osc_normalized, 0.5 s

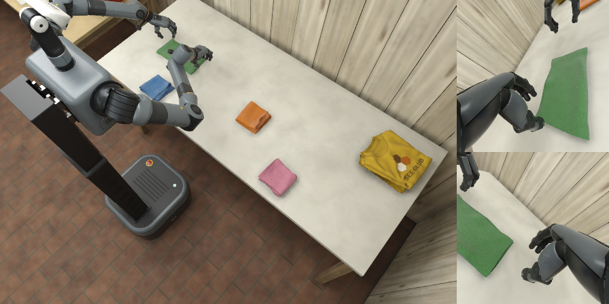R 615 -6 901, 12 1 -99, 98 14 12, 45, tips 17 16 123, 26 78 125, 6 78 125, -15 78 121. L 642 279 877, 10 -4 -99, -70 70 -10, 47, tips 17 -15 123, 26 -78 125, 6 -79 125, -15 -79 121. Base. Camera -128 -928 2230, 30 32 -90, 66 -75 -4

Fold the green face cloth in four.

[-0.272, -0.416, 0.012, 0.021, 0.078, -0.128, 0.21, 0.001, 0.032, -0.001, -0.002, -0.017, 0.000, 0.000, -0.013, 0.000, 0.001, -0.011, 0.000, -0.090, 0.008, -0.006, 0.010, 0.059, -0.491, 0.08, 0.000, -0.011, -0.001, -0.002, 0.011, -0.004, 0.000, 0.008, -0.001, 0.001, 0.012, 0.000, 0.000, 0.000, 0.000]
